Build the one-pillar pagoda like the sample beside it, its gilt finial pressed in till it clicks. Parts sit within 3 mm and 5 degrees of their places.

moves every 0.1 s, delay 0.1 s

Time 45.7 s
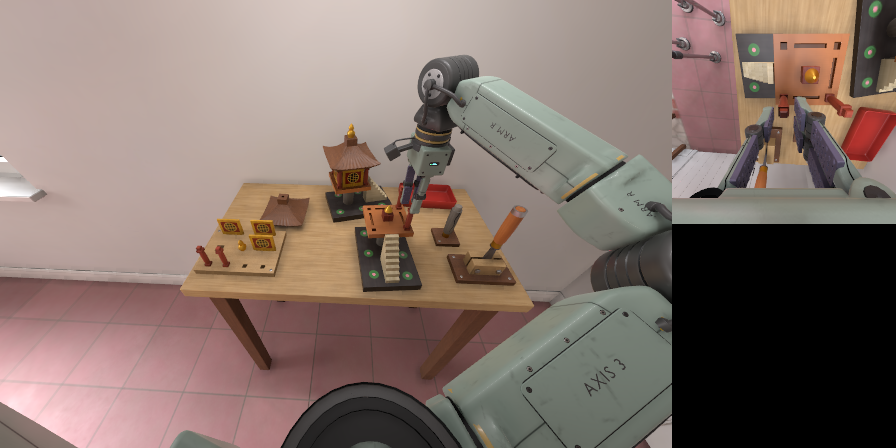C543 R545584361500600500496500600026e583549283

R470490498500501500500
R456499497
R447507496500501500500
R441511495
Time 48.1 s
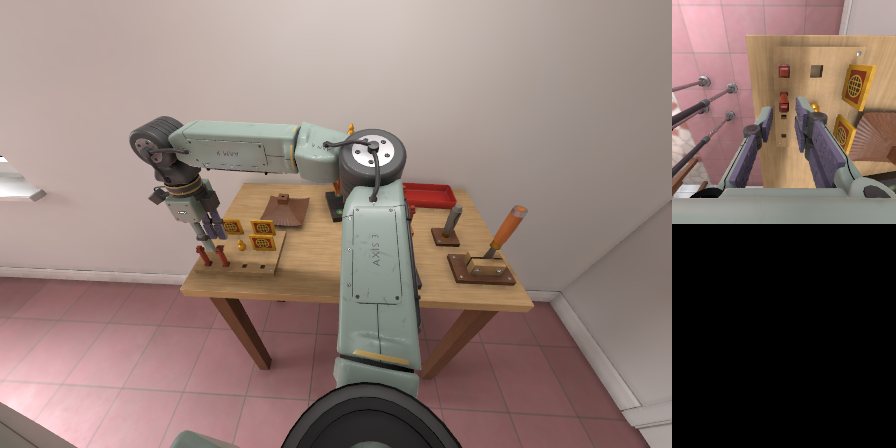C543 R425606350500600500505500600029e514548331

R501509500
R500517500
R500519500
R500517500
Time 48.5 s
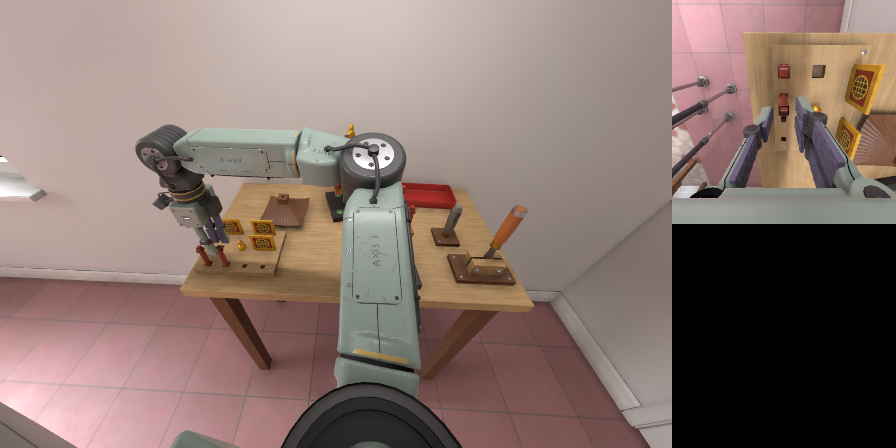C543 R425611350500600500505500600029e514549332

R501511500
hold
hold
R499499500500500500484
hold
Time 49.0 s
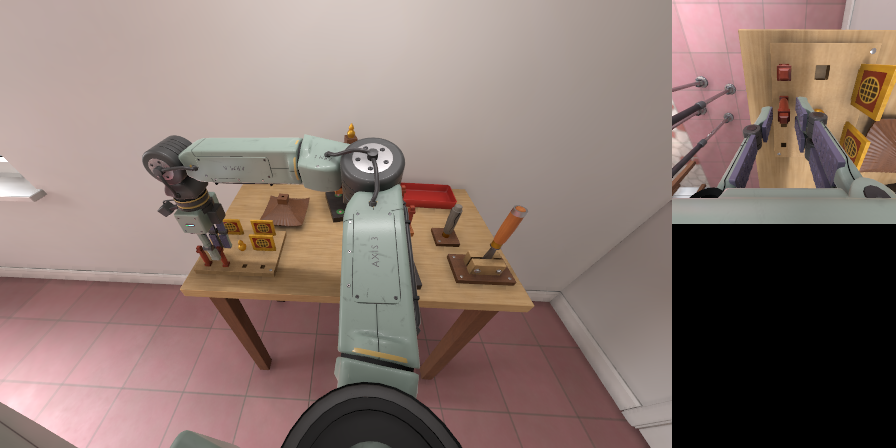C543 R425614350500600500505500600029e514551332

R500500500
hold
hold
hold
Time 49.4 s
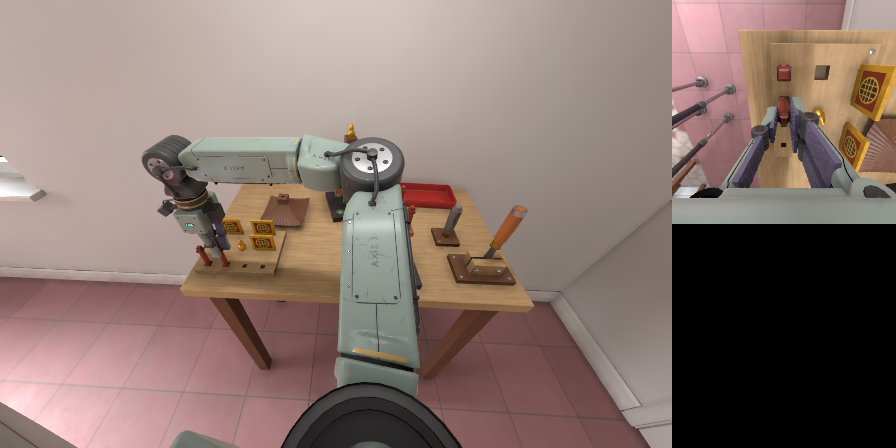C543 R425614350500600500505500600015e514551332

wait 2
R500490500
R502480501
R511475503
R522474507
